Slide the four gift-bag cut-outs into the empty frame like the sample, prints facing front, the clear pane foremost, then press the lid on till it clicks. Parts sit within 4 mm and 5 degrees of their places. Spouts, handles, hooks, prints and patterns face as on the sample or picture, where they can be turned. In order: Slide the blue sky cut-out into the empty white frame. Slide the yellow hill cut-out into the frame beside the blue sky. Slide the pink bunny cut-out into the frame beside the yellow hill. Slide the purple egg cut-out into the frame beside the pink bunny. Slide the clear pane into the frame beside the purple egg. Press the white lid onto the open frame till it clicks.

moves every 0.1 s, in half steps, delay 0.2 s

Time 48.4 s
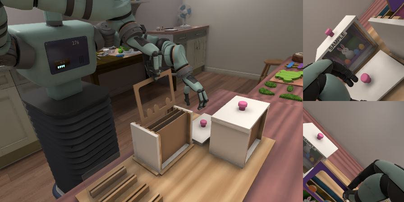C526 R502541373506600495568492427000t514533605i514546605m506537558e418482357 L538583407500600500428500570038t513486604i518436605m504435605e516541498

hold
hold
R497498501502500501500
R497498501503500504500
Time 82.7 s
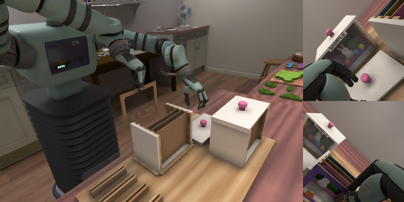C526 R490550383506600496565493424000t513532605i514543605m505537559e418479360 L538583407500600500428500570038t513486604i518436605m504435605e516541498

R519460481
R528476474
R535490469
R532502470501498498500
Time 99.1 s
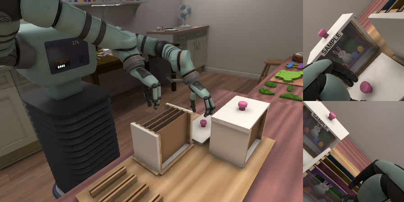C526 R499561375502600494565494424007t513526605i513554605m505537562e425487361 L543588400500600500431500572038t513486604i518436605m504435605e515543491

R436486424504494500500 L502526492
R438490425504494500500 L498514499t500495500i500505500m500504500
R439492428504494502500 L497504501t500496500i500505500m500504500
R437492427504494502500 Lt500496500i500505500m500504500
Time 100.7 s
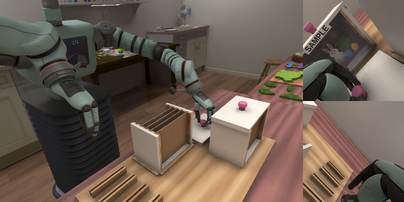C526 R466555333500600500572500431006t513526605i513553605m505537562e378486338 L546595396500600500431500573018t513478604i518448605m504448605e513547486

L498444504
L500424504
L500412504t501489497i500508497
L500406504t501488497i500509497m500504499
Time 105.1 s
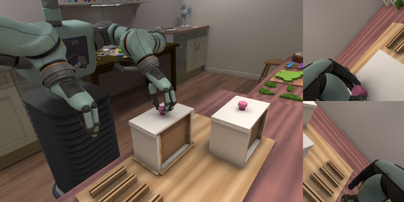C526 R466555333500600500572500431006t513526605i513553605m505537562e379486338 L507564369501600501427500569016t513477604i518448605m504448605e506529458

L500502504t500501500i500499500m500499500
L500504504t500502500i500498500m500498500
L501508503t500502500i500498500m500497500
L501510503t500506500i500493500m500492500
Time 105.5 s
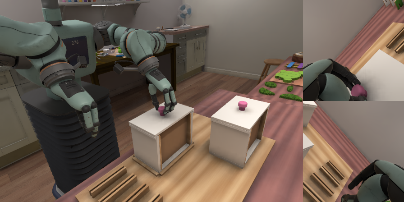C526 R466555333500600500572500431006t513526605i513553605m505537562e379486338 L507564369501600501428501569019t513479604i518446605m504447605e506529458

L499508502t500508500i500490500m500490500
L498506504t500505500i500493500m500493500
L498508504t500502500i500495500
L498514504t500503500i500496500
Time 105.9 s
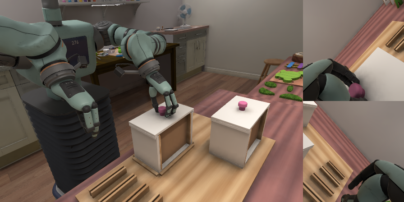C526 R466555333500600500572500431006t513526605i513553605m505537562e379486338 L507566369501600501427500569029t513483604i518441605m504440605e506530458

L498520504
L501524503
L502526501t501505501
L502528501t501506502i500497501
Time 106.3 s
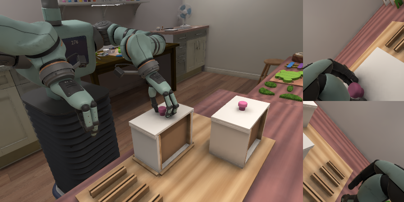C526 R466555333500600500572500431006t513526605i513553605m505537562e379486338 L506567369502600500427501569032t512482603i518438605m504436605e506531458

Lm499501501
Lt501506502
Lt501507502i500496501
hold
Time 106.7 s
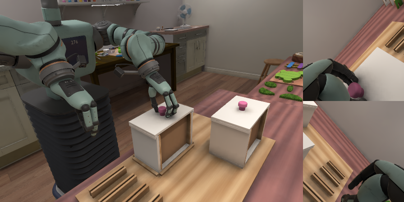C526 R466555333500600500572500431006t513526605i513553605m505537562e379487338 L506567369501600500427501569032t512482604i518438605m504436605e506531458

Lt502508502
L501526503i500495501
L501510503t502509501
L501488503t502512501i500493501m500498501
L499454506t502514500i500491500m500496500
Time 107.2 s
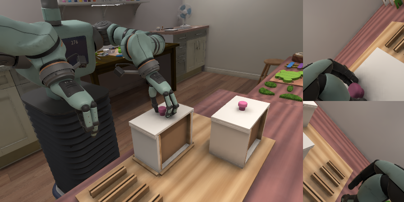C526 R466555333500600500572500431006t513526605i513553605m505537562e379487338 L506567369501600501428500569032t512482605i517438605m503437605e506531458

L499420515t500504500i500496500
L505420541t499497499i500501499
L511438568t499494499i500504499
L517454578
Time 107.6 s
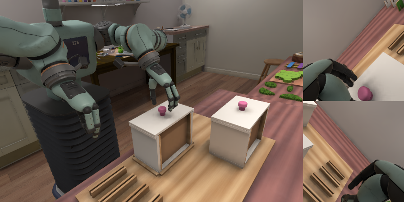C526 R466555332500600500572500431006t513526605i513553605m505537562e379486338 L507558370501600501427500569049t514494605i517430606m503434606e507526458

L521466575
L516478559
L510484540
L504490523
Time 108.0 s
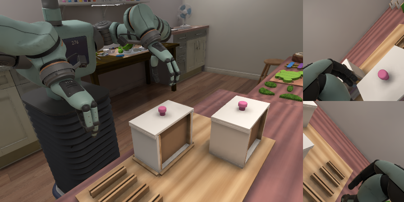C526 R466555333500600500572500431006t513526605i513553605m505537562e379486338 L510547385502600500428501569042t513488604i517434605m503433605e514520472

hold
hold
hold
hold
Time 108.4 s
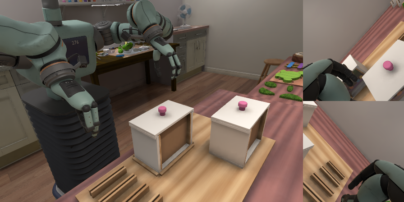C526 R466555333500600500572500431006t513526605i513553605m505537562e378486338 L511545391502600501428501569041t513488604i517434605m503433605e516519476

hold
L497498501
hold
hold
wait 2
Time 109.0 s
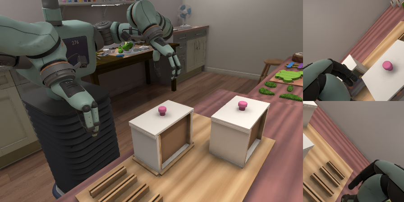C526 R466555333500600500572500431006t513526605i513553605m505537562e379486338 L511545390501600501427500569041t513488604i517434605m503433605e515519476

hold
hold
hold
hold
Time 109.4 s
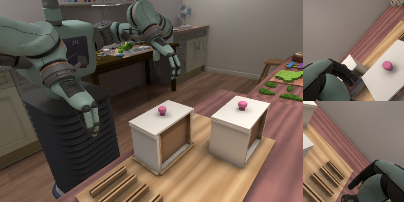C526 R466555333500600500572500431006t513526605i513553605m505537562e379486338 L511546390501600501427500569041t513488604i517434605m503433605e515519476

hold
hold
hold
hold
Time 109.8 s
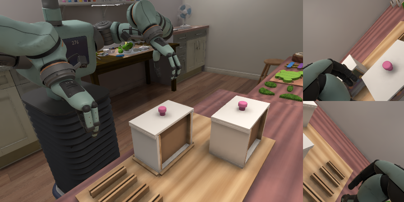C526 R466555333500600500572500431006t513526605i513553605m505537562e379486338 L511546390501600501427500569041t513488604i517434605m503433605e515519476

done
